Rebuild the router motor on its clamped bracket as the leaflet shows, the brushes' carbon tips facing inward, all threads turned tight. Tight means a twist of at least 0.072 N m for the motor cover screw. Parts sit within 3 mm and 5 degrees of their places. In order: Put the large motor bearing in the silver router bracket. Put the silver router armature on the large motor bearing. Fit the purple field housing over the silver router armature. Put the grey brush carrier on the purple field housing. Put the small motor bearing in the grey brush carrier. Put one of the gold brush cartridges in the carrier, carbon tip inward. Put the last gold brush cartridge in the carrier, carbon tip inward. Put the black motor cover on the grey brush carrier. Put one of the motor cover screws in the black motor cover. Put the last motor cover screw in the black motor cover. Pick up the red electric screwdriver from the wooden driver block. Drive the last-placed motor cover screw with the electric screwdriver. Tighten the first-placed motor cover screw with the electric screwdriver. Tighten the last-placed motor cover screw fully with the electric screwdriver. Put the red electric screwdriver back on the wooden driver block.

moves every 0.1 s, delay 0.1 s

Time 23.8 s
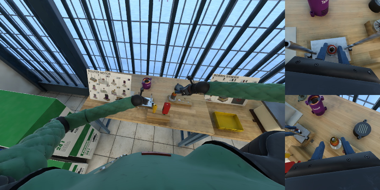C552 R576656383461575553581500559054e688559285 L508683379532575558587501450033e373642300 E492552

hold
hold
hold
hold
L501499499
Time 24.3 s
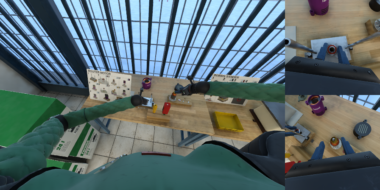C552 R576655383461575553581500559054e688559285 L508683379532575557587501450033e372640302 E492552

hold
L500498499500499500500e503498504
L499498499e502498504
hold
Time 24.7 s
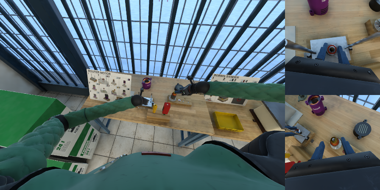C552 R576656383461575553581500559054e688559285 L508683379532575557587501451033e373640302 E492552

hold
L501501499e498484517
L500505499e494464534
L500506499500501499500e495450544
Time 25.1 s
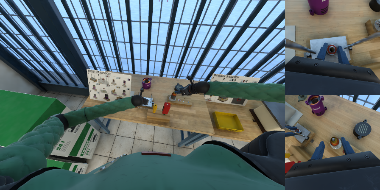C552 R576655383461575553581500559054e688559285 L508683379532575558587501451033e372637305 E492552

L498506499e498443547
L496504499499500500500e502462531
L497503499e503488511
Le504502502
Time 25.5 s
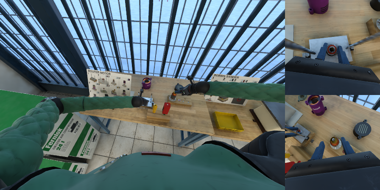C552 R576656383461575553581500559054e688559285 L508686379533575558587500451033e370618320 E492552

L499500499
hold
hold
L499499499500500501515
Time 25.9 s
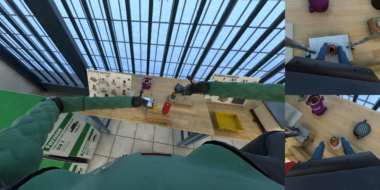C552 R576655383461575553581500559054e688559285 L508687379533575557587500451033e370618320 E492552

hold
hold
hold
hold
hold
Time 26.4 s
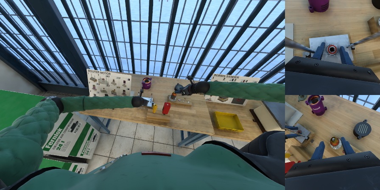C552 R576655383461575553581500559054e688559285 L508687379532576557587501451048e370618320 E492552

R497506503 L499491497
R494515508 L497481495
R492520509 L497469498500499500500e496486506
R493521508 L498458502500498500500e498481511
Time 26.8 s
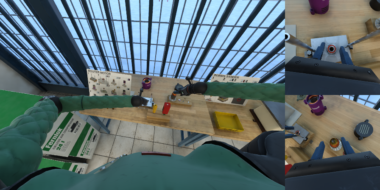C552 R574660385461575553581500559054e687560288 L507682378532576557587501451048e369617320 E492552

R495518506 L499450504500497500500e499478514
R496514503500500500460 L498448504500496500500e499477514
R497506501500500500460 L497443504500496500500e499475514
R499501499500500500460 L495446504500495500500e499475513
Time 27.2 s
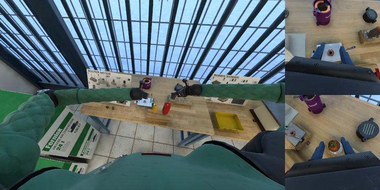C552 R573668388461575553581501559054e684564294 L506661380529576559589501455048e367608324 E492552

R499498498500500500460 L492446505500494500500e499476512
R499498498500500500473 L490446505500493500500e500475512
L487447505500492500500e500475511
L483449506500490500500e498476509
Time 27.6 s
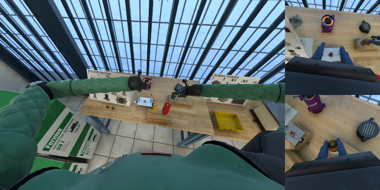C552 R573668388461575553581500559027e684564295 L503638382524576561593500464048e366597329 E492552

L476452506500486500500e496479506
L471459504500484500490e495483503
L466468503501482500500e493488499
L464481502501482500500e492494496
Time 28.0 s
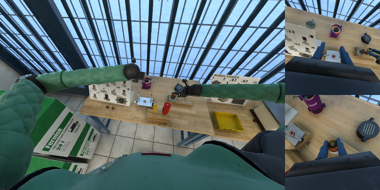C552 R573668388461575553581500559027e684564294 L493618385511576565599500484045e363587331 E492552

L461494501500481500500e491500493
L461505499500481500500
R499498499500500500500 L461513497500481501500
L461519496500482501500
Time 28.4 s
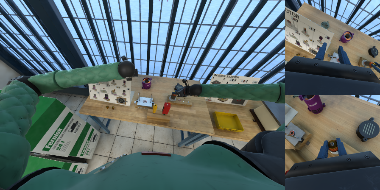C552 R573668388461575553581500559027e684564295 L476618386492575565599500512038e358586327 E492552

L461525495500482500500e489502489
L460530493500481500500e488492492
L460533493500481500500e488487494
L461538492500482500500e490487495
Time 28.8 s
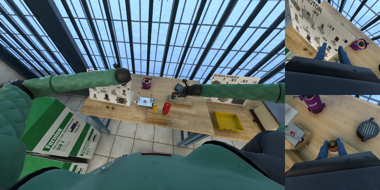C552 R573668388461575553581500559027e684564295 L460630384475575561592500539038e352587322 E492552

L462539491500482500500e492493495
L464540490500483500500e494497495
L464542489499483500500e495500495
L466541489499484500500e497500497
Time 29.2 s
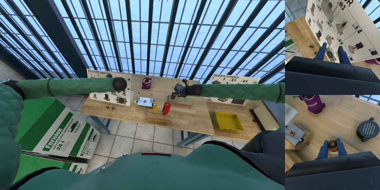C552 R573668388461575553581501559027e684564295 L444647381460575552579500561038e347584318 E492552

L468543488500484500500e499503498
L468542487500484500500e499512494
L469543485500484500500e500512495
L470543482500484500500e502509498
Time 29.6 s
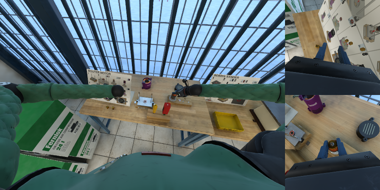C552 R573668388461575553581501559027e684564295 L430666376449576541562500578038e344585315 E492552

L475537483500486500500e502511497
L480532482500487500500e501518493
L486523483500490500500e501516494
L492512487500493500500
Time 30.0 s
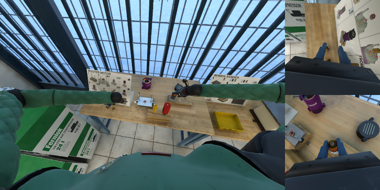C552 R573668388461575553581501559027e684564295 L420682369441575529544500590038e344590312 E492552

L497504492
hold
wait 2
L499499499
hold
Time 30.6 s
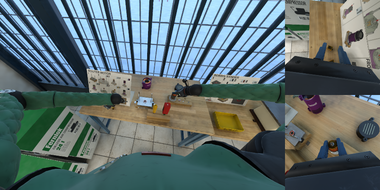C552 R573668388461575553581501559027e684564295 L419684366440575527541500591038e343593311 E492552

R499498498
L499499499
hold
hold
R500488498
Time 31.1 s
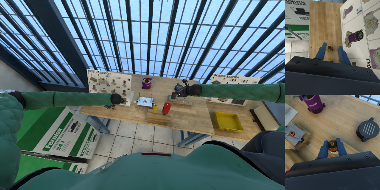C552 R573668388461575553581500559027e684564295 L419684366440575527541500591038e343593311 E492552

R500478498
R499469498
R499465500
R498469511501499500500
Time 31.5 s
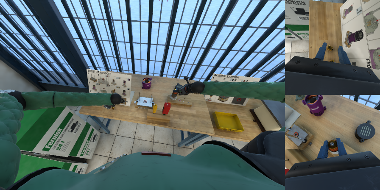C552 R573659387461576553581501559027e685562292 L419684366440575527541500591038e343593310 E492552

R497477524e494493517
R486483532501497500500
R474484534501496500500 L499500500
R461486527500496500500
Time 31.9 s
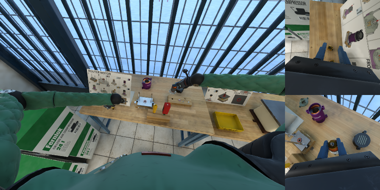C552 R569651399459575552579500562027e684559297 L419685367440575527541500591038e343593311 E492552

R451488517500495500500e475502547
R445491506501494500500e472505546
R443493499501494500500e472507543
R445497491500495501500e470510540
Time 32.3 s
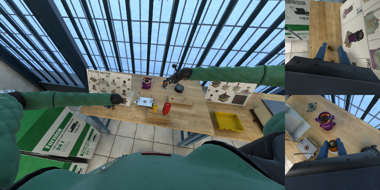C552 R548648405456575549574500568027e674561314 L419685366440575527541500591038e343593310 E492552

R447499486500495501500e470511537
R446499480500495501500e471512534
R450501476501496500500e472515530
R451502470501496500500e472519527
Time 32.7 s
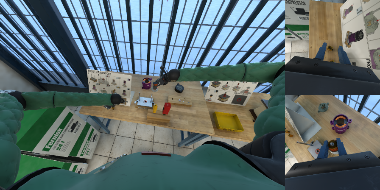C552 R526649400452575545569500573027e664565328 L419685366440575527541500591038e344593310 E492552

R457504465500496500500e474518523
R467504463500496501500e480515516
R476504463500497501500
R485503469
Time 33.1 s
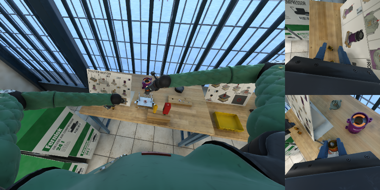C552 R509652385449575543565500576027e655572336 L419685366440575527541500591038e344593310 E492552

R493501479500499500500
R498499489
hold
hold
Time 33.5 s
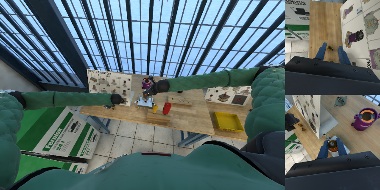C552 R506653378449575542564500577027e653576337 L419684366440575527541500591038e344593310 E492552

hold
hold
R500497498
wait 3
R500503499
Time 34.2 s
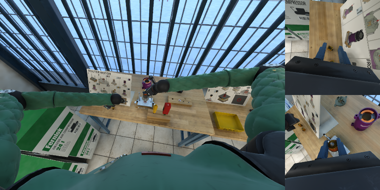C552 R506653378449575542564500577027e654576337 L419684366440575527541500591038e344593310 E492552

R500508498499500499500
R500510498e492502506
R500509498
R499512498
